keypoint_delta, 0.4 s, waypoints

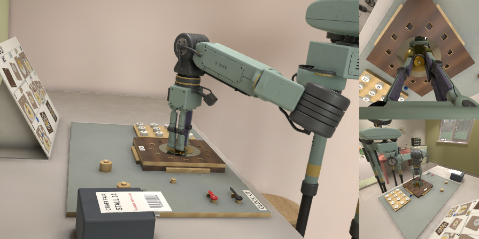R 40 322 1096, 0 100 0, -53 0 -85, 31. Base. Camera 383, 3 24 97, 99 -11 0

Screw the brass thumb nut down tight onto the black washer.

R500498500468500508531500493 B500500500
